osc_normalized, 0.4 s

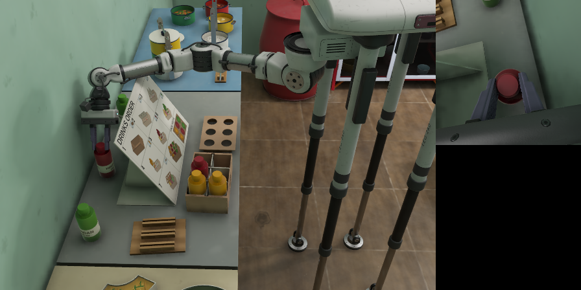R 899 38 125, 7 57 -82, 99 -12 0, 31. Base. Camera 563 1164 1065, -3 -76 -65, -100 7 -3

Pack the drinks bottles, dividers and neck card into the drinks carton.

[0.000, 0.000, 0.200, 0.000, 0.000, 0.000, 0.60, 0.000, 0.000, 0.000]
